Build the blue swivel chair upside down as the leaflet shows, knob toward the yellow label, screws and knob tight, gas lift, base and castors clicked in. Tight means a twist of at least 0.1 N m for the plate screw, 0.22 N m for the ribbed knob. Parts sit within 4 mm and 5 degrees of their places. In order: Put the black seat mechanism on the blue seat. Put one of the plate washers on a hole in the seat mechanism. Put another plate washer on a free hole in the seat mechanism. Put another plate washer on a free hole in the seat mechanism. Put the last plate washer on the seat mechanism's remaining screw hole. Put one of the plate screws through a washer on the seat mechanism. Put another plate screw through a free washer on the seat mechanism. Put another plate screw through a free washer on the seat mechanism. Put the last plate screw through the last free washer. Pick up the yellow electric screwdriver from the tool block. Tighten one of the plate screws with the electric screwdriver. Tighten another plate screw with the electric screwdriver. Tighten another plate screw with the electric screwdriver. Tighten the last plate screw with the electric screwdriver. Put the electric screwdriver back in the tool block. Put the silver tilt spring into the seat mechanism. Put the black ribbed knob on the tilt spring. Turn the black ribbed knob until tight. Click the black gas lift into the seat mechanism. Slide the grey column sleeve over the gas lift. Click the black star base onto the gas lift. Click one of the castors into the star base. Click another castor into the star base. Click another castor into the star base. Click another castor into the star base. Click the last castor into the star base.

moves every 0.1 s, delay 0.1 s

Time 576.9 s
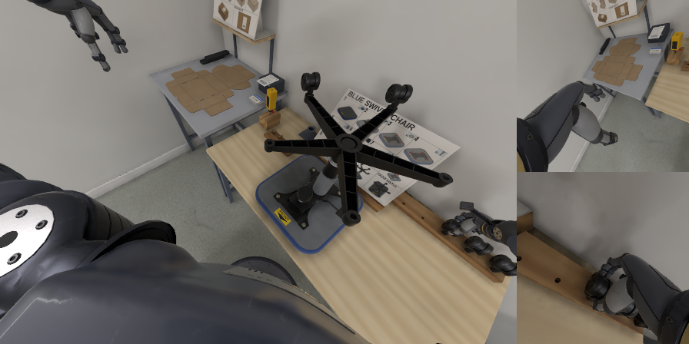C557 R688665295500600500579500562048t515514624i524577625m507577625r490541565l479539559e633579219 L411550365501600500508500400077t515500624i524407626m506407625r490460566l479461559e375547287 E521557

Rr500500497l501500497
Rt505548482i497475493m499475491r500500497l501500498
Rl501500498
Rr500501497l500500498
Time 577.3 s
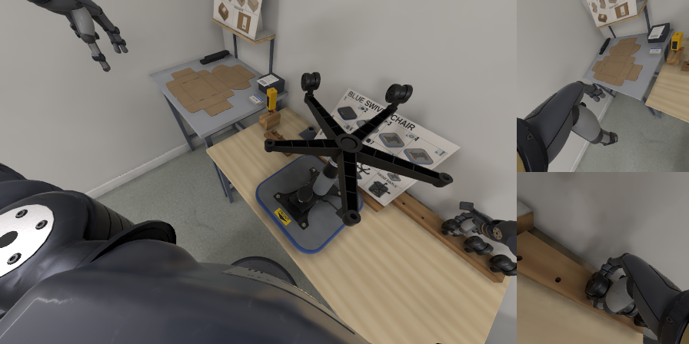C557 R688665295500600500579500562046t515515624i523576625m506577625r490540561l479539555e633579219 L411550365501600500508500400077t515500624i524407626m506407625r490460566l479461559e375547287 E521557

hold
Rr500501497l500500498
R500498500
R500495500
R501491500r500501498l500501499
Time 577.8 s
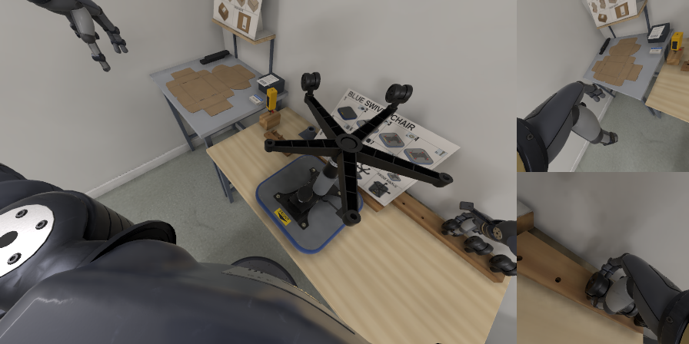C557 R688665295500600500579500562046t515515624i523577625m506577625r490541558l479539553e633579219 L411550365501600500508500400077t515500624i524407626m506407625r490460566l479461559e375547287 E521557

R500486500
R499478499
R498471498500499500500t504547482r500501499l500501499
R496465497
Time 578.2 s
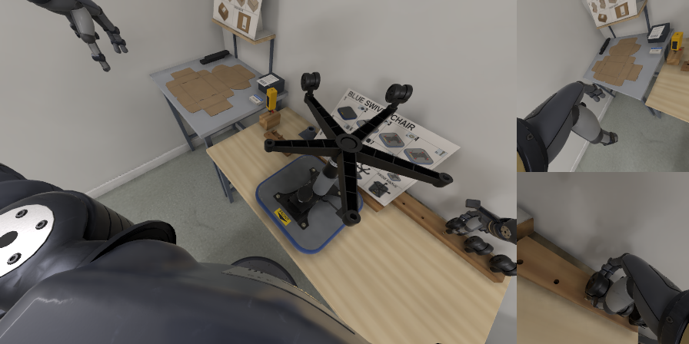C557 R688659295500600500579500562046t515515624i523577625m506577625r490542556l478540552e634576216 L411549365500600500508500400077t515500624i524407626m506407625r490460566l479461559e375547287 E521557

R493459494500498500500
R490454492500497500500
R489449490500497500500
R488447489500497501500
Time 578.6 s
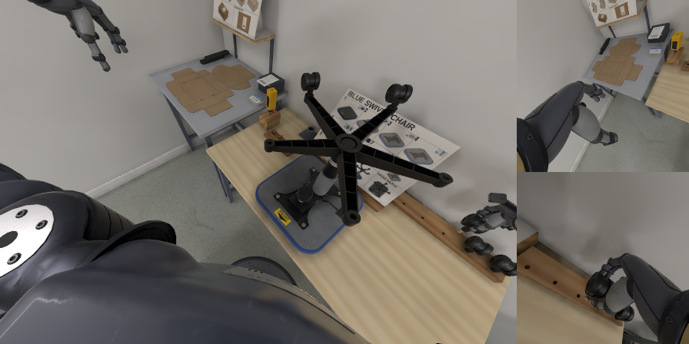C557 R685642293501600500577500564046t515516624i523577625m506577625r490543556l478541551e636567207 L411549365500600500508500400077t515500624i524407626m506407625r490460566l479461559e375547287 E521557

R487447489500497501500
R487446489500497501500
R487446489500497501500
R488446489500497500500
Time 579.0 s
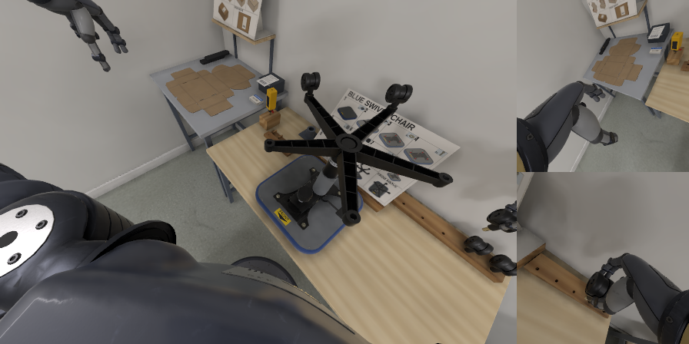C557 R680619288500600500574500567046t514516624i523577625m506577625r490543556l478541551e636555196 L411549365500600500508500400077t515500624i524407626m506407625r490460566l479461559e375547287 E521557

R488446489500497500500
R487446489500497501500
R487446490500497501500
R487447490499497501500
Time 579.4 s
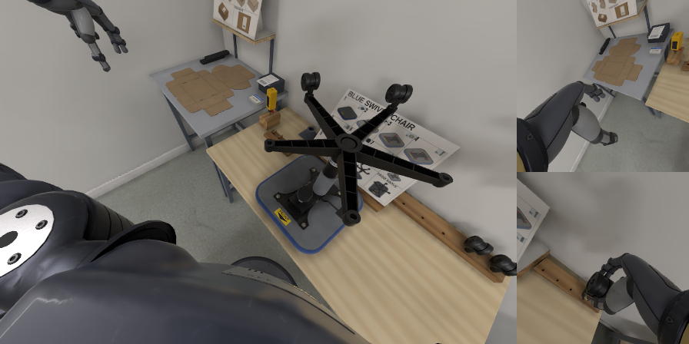C557 R674596283501600501571499570046t514516624i523577625m506577625r490543556l478541551e634548188 L411549365500600500508500400077t515500624i524407626m506407625r490460566l479461559e375547287 E521557

R485449490499497501500
R480453492500497500500
R473458495
R465465498
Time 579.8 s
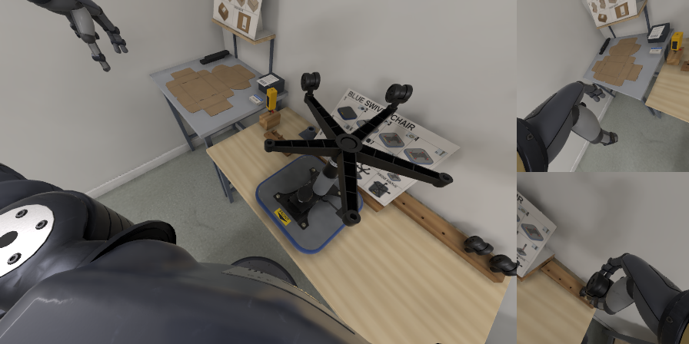C557 R667574279501600500568499573046t514516624i523577625m506577625r490543556l478541551e632545184 L411549365500600500508500400077t515500624i524407626m506407625r490460566l479461559e375547287 E521557

R457473501
R452478503
R449480504
R448480504
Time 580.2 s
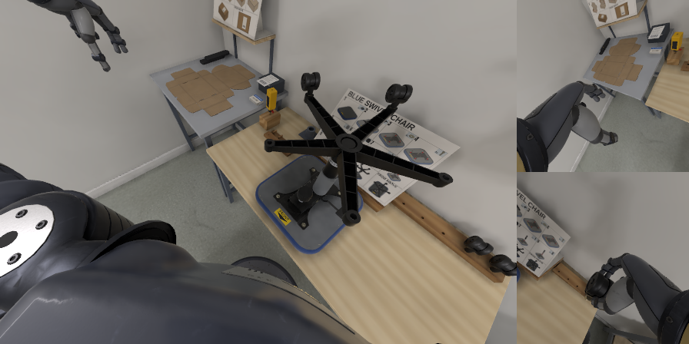C557 R650562279501600500568499573046t514516624i523577625m506577625r490543556l478541551e633545186 L411549365500600500508500400077t515500624i524407626m506407625r490460566l479461559e375547287 E521557

R447481504500501501500e509510534
R447481504e511506543 Le499499498
R447480505e509502551 Le500501499
R451482505499500501500e506491546 Le500501502
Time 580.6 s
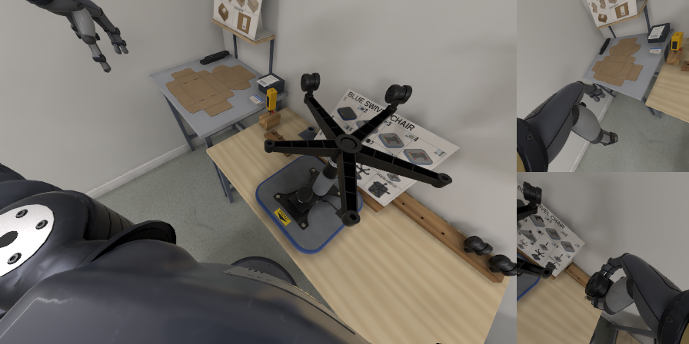C557 R627554280501600501569499573046t514516624i523577625m506577625r490543556l478541551e637549199 L411550365500600500508500400077t515500624i524407626m506407625r490460566l479461559e374547287 E521557

R458485505e502478530
R464487504e499470518
R463487504500498501500e497469518
R457486506500494501500e495469525
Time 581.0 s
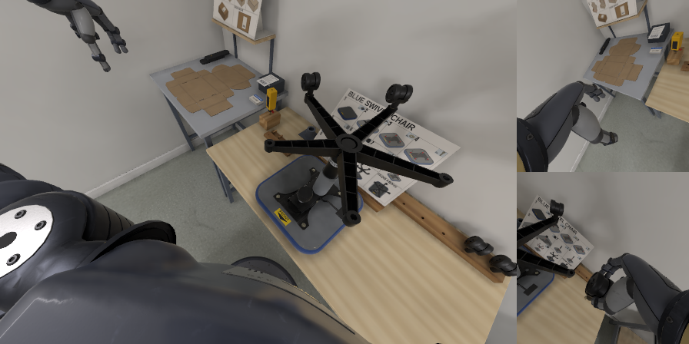C557 R609547281501600500569499573046t514516624i523577625m506577625r490543556l478541551e638541213 L411550365500600500508500400077t515500624i524407626m506407625r490460566l479461559e375547287 E521557

R453487510500490500500e493469528
R452489514500487500500e490467524
R452490515499484501500e488466519
R454491515500482501500e487469518
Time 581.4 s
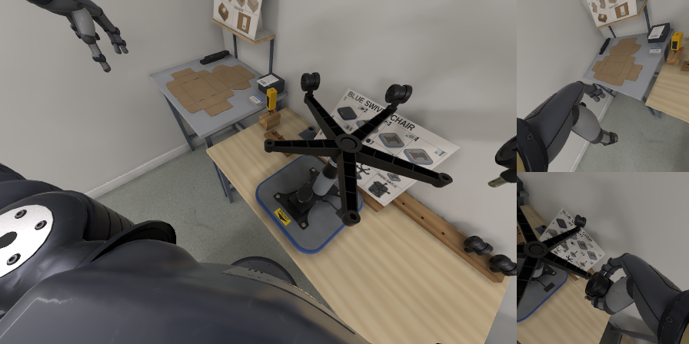C557 R589541285501600500559499581046t514516624i523577625m506577625r490543556l478541551e635527224 L411550365500600500508500400077t515500624i524407626m506407625r490460566l479461559e375547287 E521557

R455491515500481501500e487476523
R455492516500481501500
R454492517500481501500
R453492517500481501500
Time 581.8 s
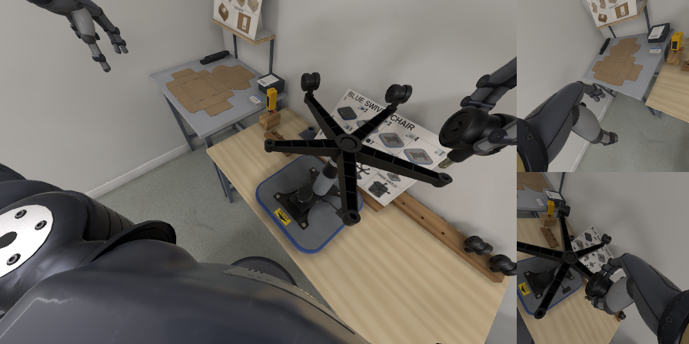C557 R569538292500600500535500594046t514516624i523577625m506577625r490543556l478541551e629516234 L411550365500600500508500400077t515500624i524407626m506407625r490460566l479461559e375547287 E521557

R453492517501481501500
R454492516501481500500e480488530
R455492515500481500500e478489529
R455492515500481501500e477492530
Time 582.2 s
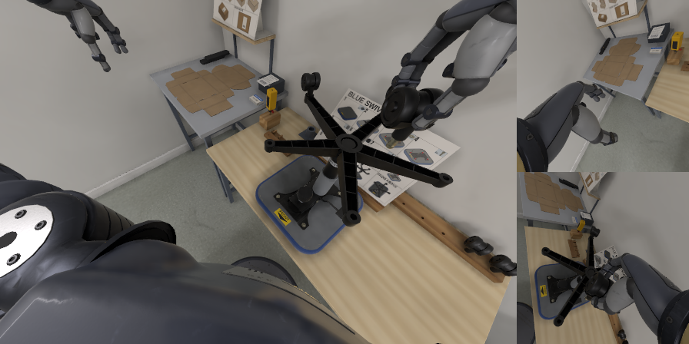C557 R549535299501600500507500600046t514516624i523577625m506577625r490543556l478541551e620510248 L411550365500600500508500400077t515500624i524407626m506407625r490460566l479461559e375547287 E521557

R455493516501481501500e476494530
R455494517501481501500e475496529
R458498517500482501500
R463506519500482501500
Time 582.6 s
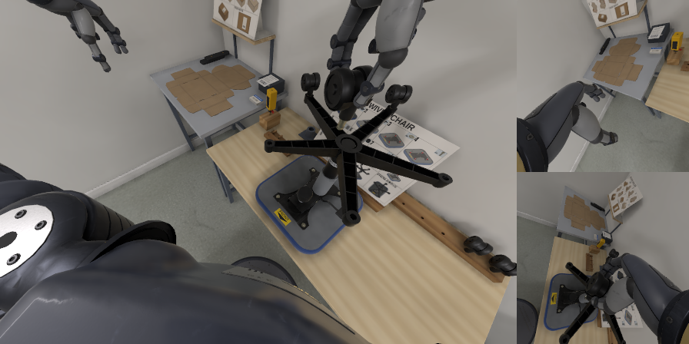C557 R529532305500600500478500598046t514516624i523577625m506577625r490543556l478541551e609507262 L411550365500600500508500400077t515500624i524407626m506407625r490460566l479461559e375547287 E521557

R470517521501481500500
R476527524501481500500
R481535526500482501500
R483540527500482501500
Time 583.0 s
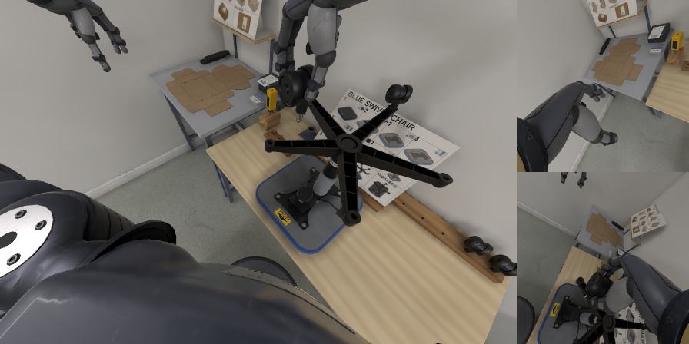C557 R515538315501600500452500588046t514516624i523577625m506577625r490543556l478541551e602513274 L411550365501600500508500400077t515500624i524407626m506407625r490460566l479461559e375547287 E521557

R484542526500482501500
R485542525500482500500e493532517
R487539523501484500500e493529514
R490533518501487501500e492525512
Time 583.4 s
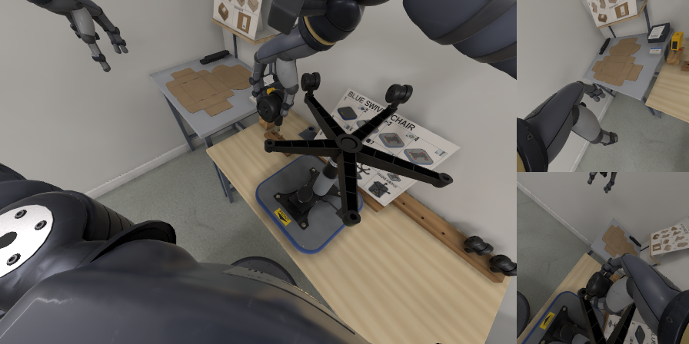C557 R507556326500600499430501571046t514516624i523577625m506577625r490543556l478541551e598527283 L411550365500600500508500400077t515500624i524407626m506407625r490460566l479461559e375547287 E521557

R493526512500491501500
R496517507500495500500
R499510503501498500500
hold
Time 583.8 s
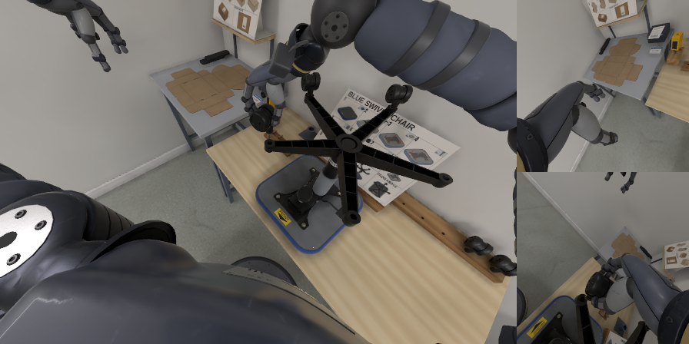C557 R504567332500600499420501560046t514516624i523577625m506577625r490543556l478541551e595536287 L411550365501600500508500400077t515500624i524407626m506407625r490460566l479461559e375547287 E521557

hold
hold
hold
hold
R501500498
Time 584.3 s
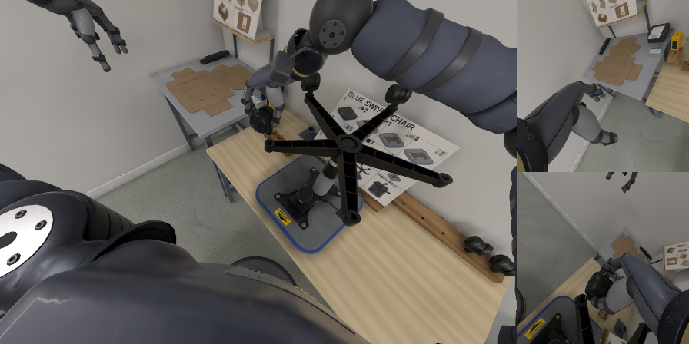C557 R504569332500600500420500560046t514516624i523577625m506577625r490543556l478541551e595537287 L411550365501600500508500400077t515500624i524407626m506407625r490460566l479461559e375547287 E521557

R502501497
R503502495501500501500
R503503495
R502505496
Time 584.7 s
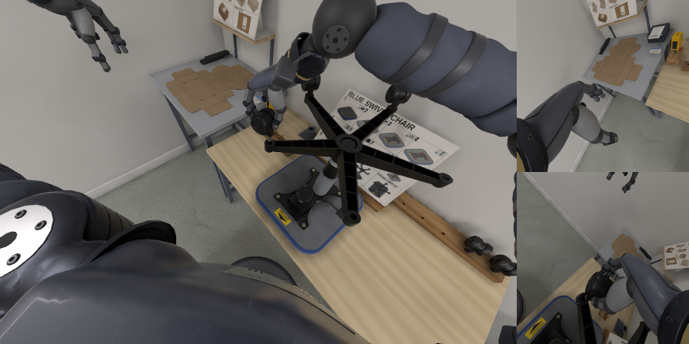C557 R505569331499600501420499560046t514516624i523577625m506577625r490543556l478541551e597537286 L411550365501600500508500400077t515500624i524407626m506407625r490460566l479461559e375547287 E521557

R500507498500500501500
R500506500
R500504500
R500502500
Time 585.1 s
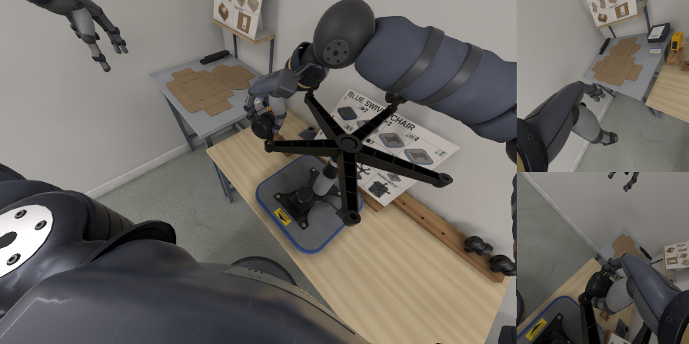C557 R505572330498600501420498560046t514516624i523577625m506577625r490543556l478541551e598539286 L411550365501600500508500400077t515500624i524407626m506407625r490460566l479461559e375547287 E521557

hold
hold
R500504500
R500508500
R501510500
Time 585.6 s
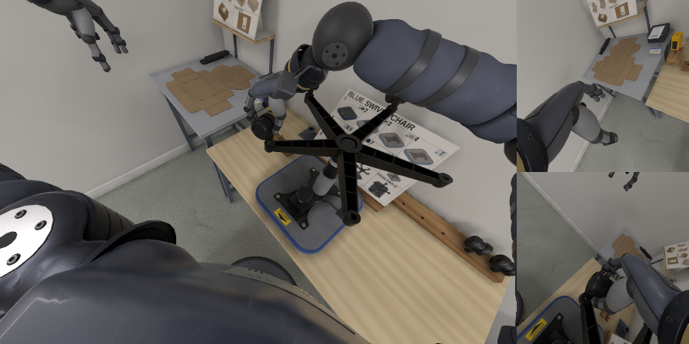C557 R505573330498600501420498560046t514516624i523577625m506577625r490543556l478541551e598540286 L411550365501600500508500400077t515500624i524407626m506407625r490460566l479461559e375547287 E521557

R501510500
R500510499
R500514500
R500517500
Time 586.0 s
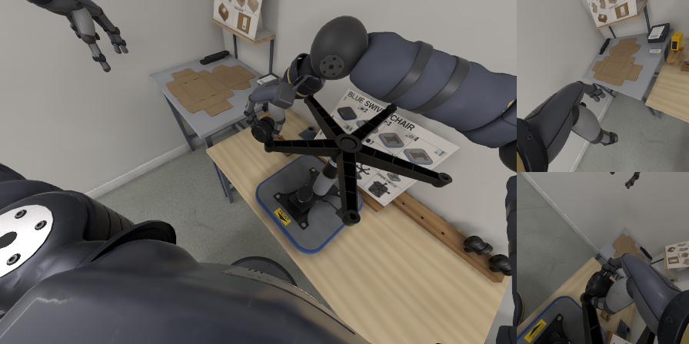C557 R504576331498600502420497560046t514516624i523577625m506577625r490543556l478541551e598542286 L411550365501600500508500400077t515500624i524407626m506407625r490460566l479461559e375547287 E521557

R501518500
R501518500
hold
hold
R501513501
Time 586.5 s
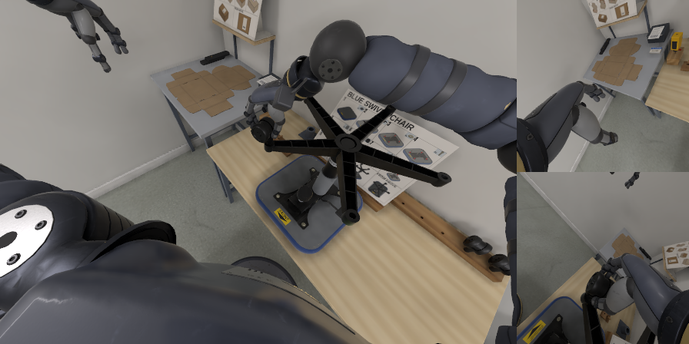C557 R504576331497600503420496560046t514515624i523576625m506577625r490543556l478541551e598543287 L411550365501600500508500400077t515500624i524407626m506407625r490460566l479461559e375547288 E521557

R501508501
R501503500
R501498500
R501496500
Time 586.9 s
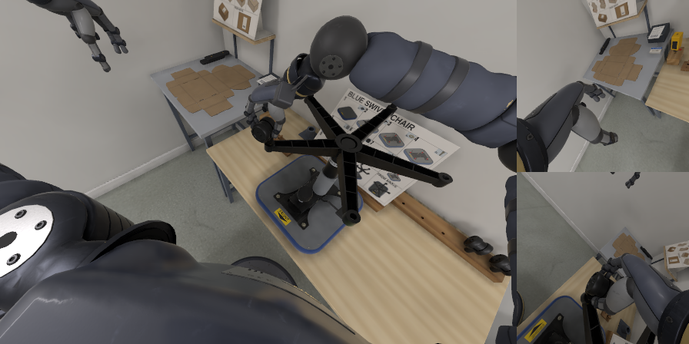C557 R505576330498600501420498560046t514515624i523576625m506577625r490543556l478541551e598542286 L411550365501600500508500400077t515500624i524407626m506407625r490460566l479461559e375547287 E521557

R500495500
R500494500
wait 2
R500497500t502526495i499487498m500487497
R500499500t500501500i500501500m499500500
Rt500499500i500502500m500502500
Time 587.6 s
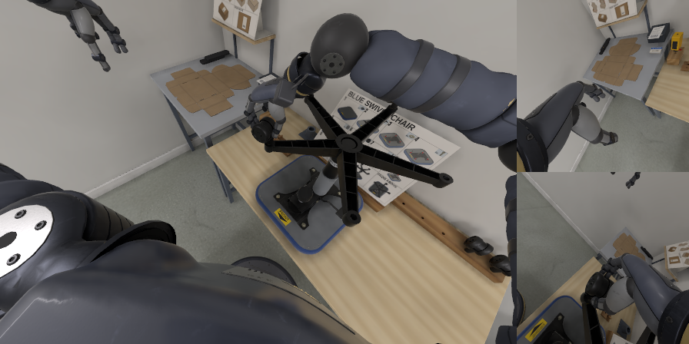C557 R505575330498600501420498560046t515515624i523576625m506576626r490543556l478541551e598542286 L411550365501600500508500400077t515500624i524407626m506407625r490460566l479461559e375547287 E521557

Rt500498500i500503500m500503500
Rt500498500i500503500m500504500
Rt500493499i500507500m500507500r500499502l500499501
R500502499t500491499i500510500m500509499r500498506l501497503
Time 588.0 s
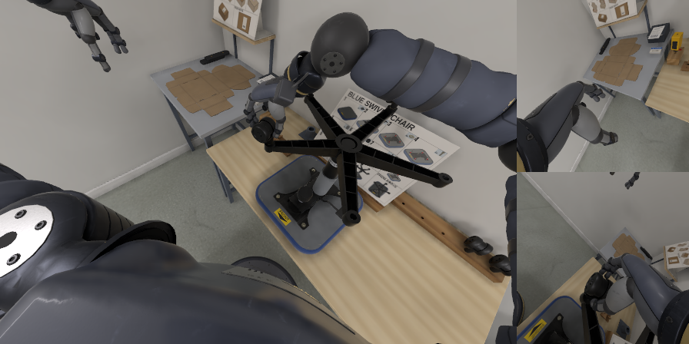C557 R505575331498600501420498560053t515511624i523579625m506580626r490543556l478541551e598542286 L411550365501600500508500400077t515500624i524407626m506407625r490460566l479461559e375547287 E521557

Rt500495500i500506500m501506499r500499504l501498505
Rr500497504
Rt500502500r500499505
R501499500i501500500l500500502
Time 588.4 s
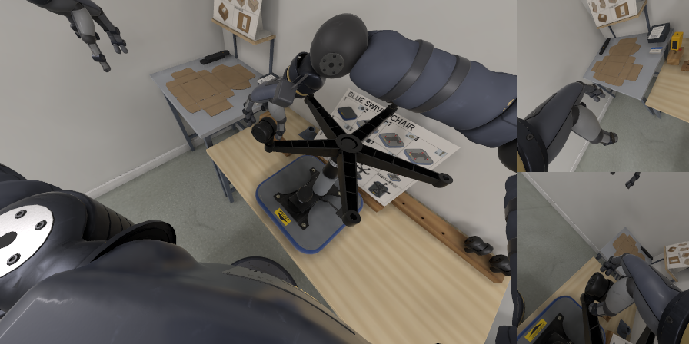C557 R504575330498600501420498560068t514504624i523588625m506588625r490541561l479539555e598542286 L411550365501600500508500400077t515500624i524407626m506407625r490460566l479461559e375547287 E521557

R501495500t501501500r500501503e500493499
R500490500l500500502
R500483499r500500501
R501477499l501500502
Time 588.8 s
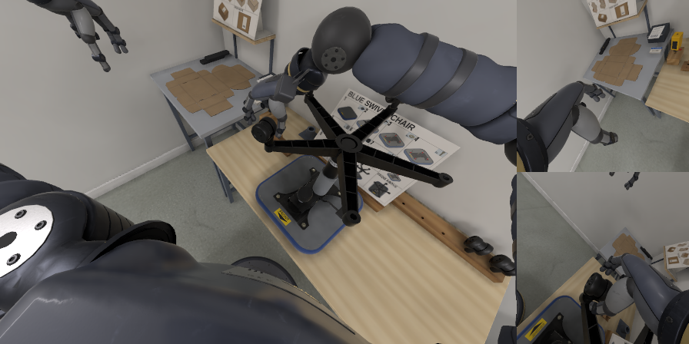C557 R505573330498600501420498560067t515506624i524587625m507588625r490540565l478539558e598540286 L411550365501600500508500400077t515500624i524407626m506407625r490460566l479461559e375547287 E521557

R507472498
R515471497l500500501
R527473495
R536477492
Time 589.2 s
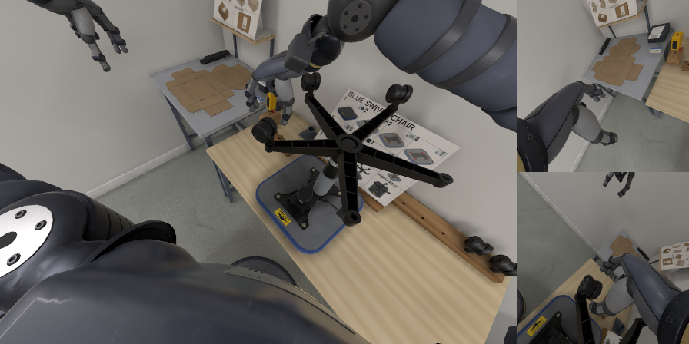C557 R508562330498600501420498560067t515506624i524588625m507588625r491540566l479539559e600535284 L411550365501600500508500400077t515500624i524407626m506407625r490460566l479461559e375547287 E521557

R545480490
R550483489e532498472
R553487488500501499500
R553490488500503499500
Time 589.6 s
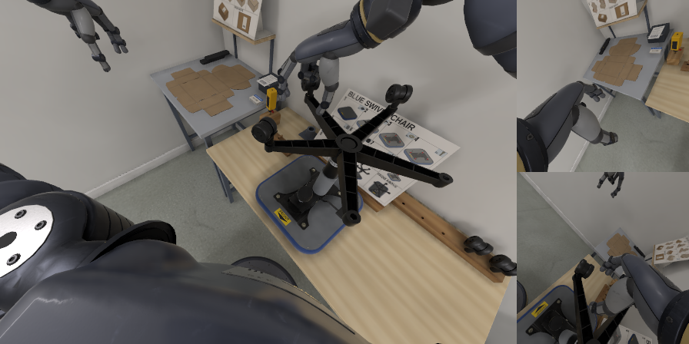C557 R526553326498600501420497560067t515506624i524588625m507588625r491540566l479539560e611534274 L411550365501600500508500400077t515500624i524407626m506407625r490460566l479461559e375547287 E521557

R552497489499505500500
R552504489499507500500
R553510490499510500500
R552515490499512499500e524510459
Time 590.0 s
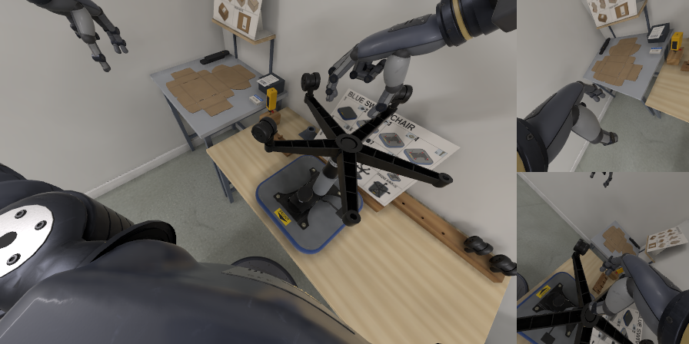C557 R549551321498600502425497566067t515506624i524588625m507588625r491540566l479539560e625537260 L411550365501600500508500400077t515500624i524407626m506407625r490460566l479461559e375547287 E521557

R552517490500513499500e522510456
R552518490500513500500e518512457
R552518489500513500500e515513457
R552518490499513499500e512512459
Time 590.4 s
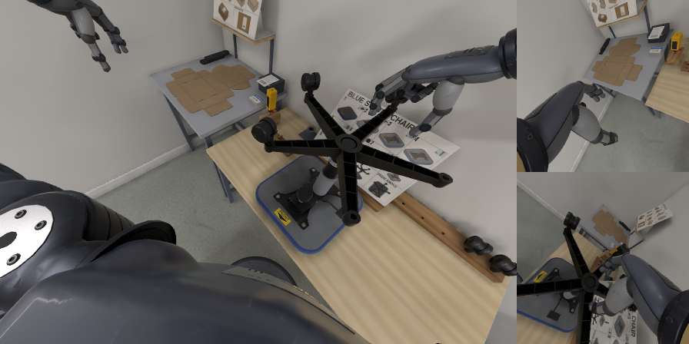C557 R572558317498600502438498579067t515506624i524588625m507588625r491540566l479539560e634542241 L411550365501600500508500400077t515500624i524407626m506407625r490460566l479461559e375547287 E521557

R552518490499513499500e508509462
R551519490500513500500e506508461
R550521489500514500500
R549523488500514499500
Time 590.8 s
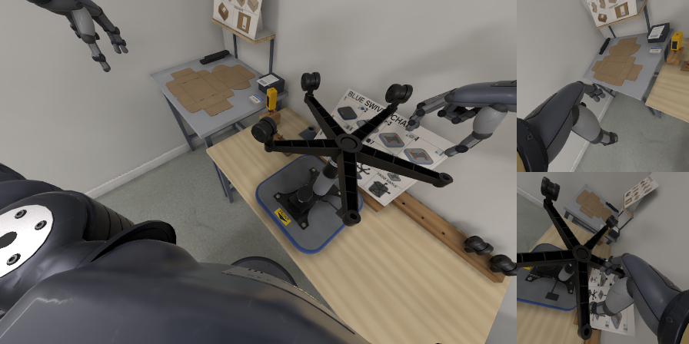C557 R594566313499600501455498589067t515506624i524588625m507588625r491540566l479539560e638547224 L411550365501600500508500400077t515500624i524407626m506407625r490460566l479461559e375547287 E521557

R548525488500515499500
R548526488500516500500
R548527488499516500500
R548527487499516500500
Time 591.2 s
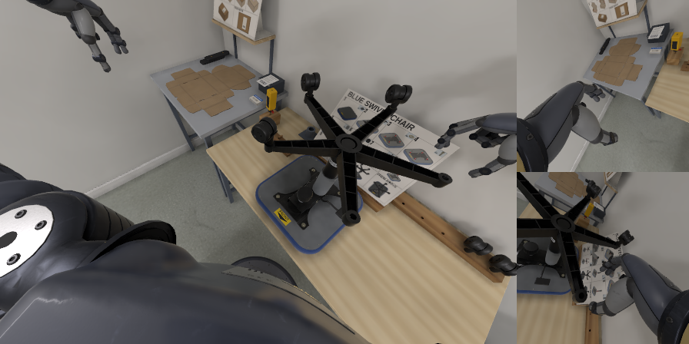C557 R616577308499600502477498597067t515506624i524588625m507588625r491540566l479539560e638550209 L411550365501600500508500400077t515500624i524407626m506407625r490460566l479461559e375547287 E521557

R547527487500516499500
R547527488500516499500
R547527488500516500500
R547527488500516500500
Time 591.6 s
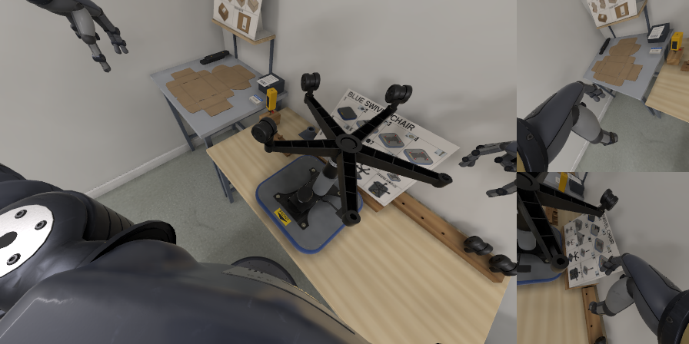C557 R637589302500600501500499600067t515506624i524588625m507588625r491540566l479539560e637551199 L411550365501600500508500400077t515500624i524407626m506407625r490460566l479461559e375547287 E521557

R546528487500516499500
R545530487500516499500
R543532487500515499500
R540535486500515500500
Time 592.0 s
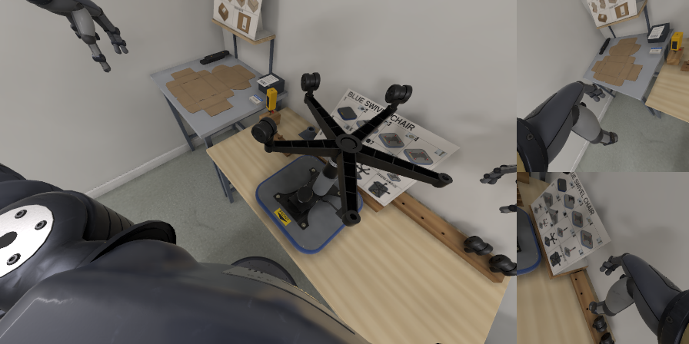C557 R657602297500600501524499597067t515506624i524588625m507588625r491540566l479539560e636551195 L411550365501600500508500400077t515500624i524407626m506407625r490460566l479461559e375547287 E521557

R537539486500516500500
R535541486500515499500
R534542486500515499500
R533542486500515500500
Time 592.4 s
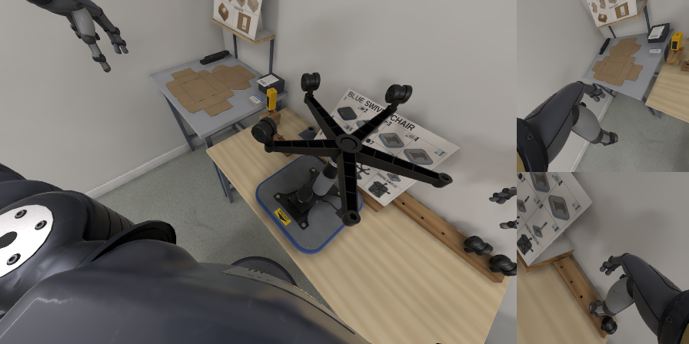C557 R674618291500600500546500589067t515506624i524588625m507588625r491540566l479539560e636553196 L411550365501600500508500400077t515500624i524407626m506407625r490460566l479461559e375547287 E521557

R533542486500515500500
R533542486500515500500e503510517
R532542486500515499500
R531539488500514499500
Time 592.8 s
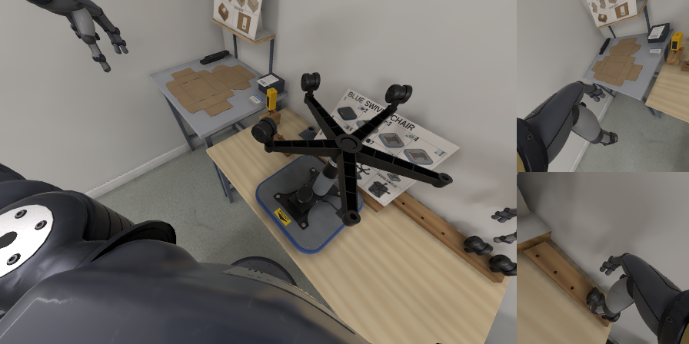C557 R688637285499600500565500576067t515506624i524588625m507588625r491540566l479539560e637558201 L411550365501600500508500400077t515500624i524407626m506407625r490460566l479461559e375547287 E521557

R524536490499511500500
R518529493500508499500
R511520496500505499500
R505512498
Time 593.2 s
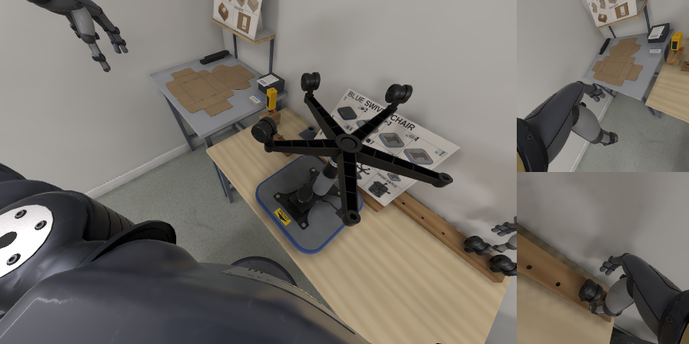C557 R699652280500600500577500564067t515506624i524588625m507588625r491540566l479539560e637564210 L411550365501600500508500400077t515500624i524407626m506407625r490460566l479461559e374547287 E521557

R501506500500501500500
hold
hold
hold
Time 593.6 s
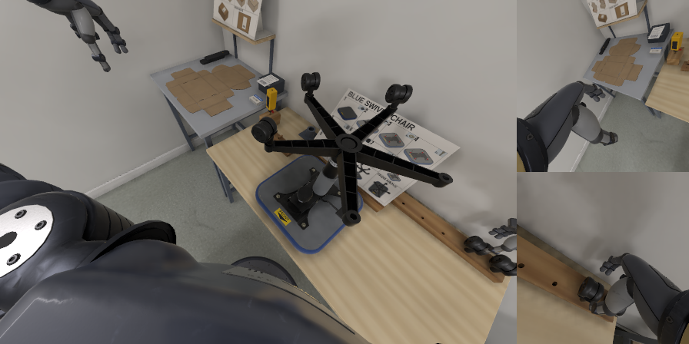C557 R701655279500600500578500562067t515506624i524588625m507588625r491540566l479539560e637567212 L411550365501600500508500400077t515500624i524407626m506407625r490460566l479461559e375547287 E521557

hold
R500503500
R500507500
R499512501
R500516501
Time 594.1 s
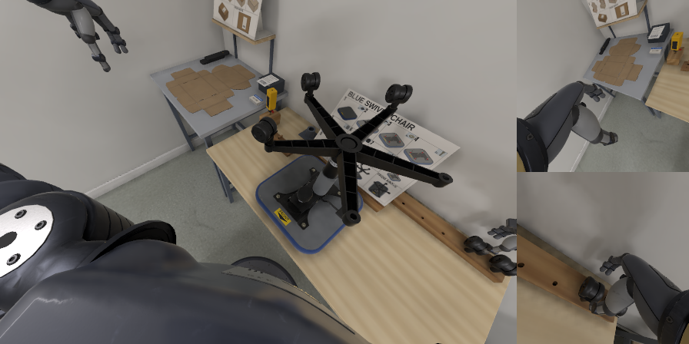C557 R700657280500600500578500563067t515506624i524588625m507588625r491540566l479539560e637567213 L411550365501600500508500400077t515500624i524407626m506407625r490460566l479461559e375547287 E521557

R500517500
R500516500500500499500
R500511500
R500506500
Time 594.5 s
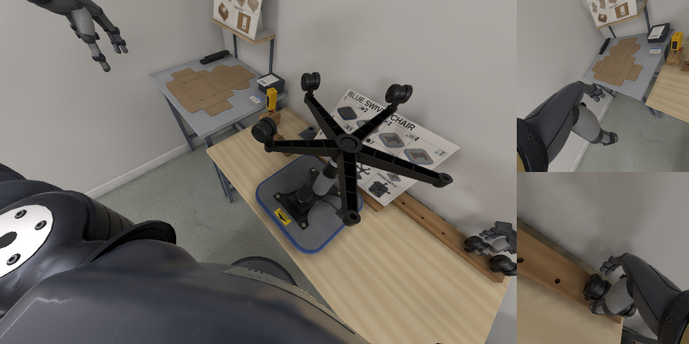C557 R700664280500600500578500562067t515506624i524588625m507588625r491540566l479539560e636572216 L411550365501600500508500400077t515500624i524407626m506407625r490460566l479461559e375547287 E521557

R501503499
R500501500
hold
hold
